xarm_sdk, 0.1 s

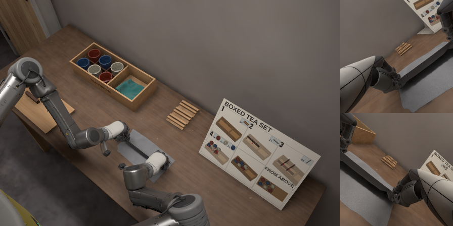R 615 -122 44, 22 -2 -98, 97 7 22, 0, tips 17 45 135, 24 55 136, 6 52 136, -11 51 132. L 613 93 43, 22 -1 -98, -98 4 -22, 0, tips 18 -45 135, 27 -56 136, 6 -54 135, -11 -52 131. Base. Camera 224 -554 1300, 41 38 -83, 66 -75 -2
right.set_servo_cartesian([615.2, -121.6, 44.1, 167.3, 1.9, 93.6])
right.set_gripper_position(0)
right.move_thumb(17.5, 44.5, 134.8)
right.move_index(24.4, 55.0, 135.7)
right.move_middle(5.7, 52.4, 136.0)
right.move_ring(-11.4, 51.5, 131.6)
left.set_servo_cartesian([613.0, 92.5, 43.1, -167.5, 0.2, -92.4])
left.set_gripper_position(0)
left.move_thumb(17.6, -45.3, 134.9)
left.move_index(26.9, -56.2, 136.2)
left.move_middle(5.8, -53.6, 134.7)
left.move_ring(-11.2, -51.6, 131.4)
base.move(0.0, 0.0, 0.0)

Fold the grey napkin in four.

right.set_servo_cartesian([604.1, -120.8, 38.3, 166.1, 1.8, 93.6])
right.move_thumb(19.0, 61.1, 128.5)
right.move_index(22.3, 45.1, 131.6)
right.move_middle(5.6, 46.1, 132.8)
right.move_ring(-11.4, 52.1, 130.9)
left.set_servo_cartesian([603.3, 91.9, 37.8, -166.1, 0.2, -92.4])
left.set_gripper_position(2)
left.move_thumb(19.1, -61.9, 128.6)
left.move_index(22.7, -43.8, 131.2)
left.move_middle(5.7, -49.7, 132.7)
left.move_ring(-11.2, -51.5, 131.4)
base.move(-0.2, -0.1, 0.0)
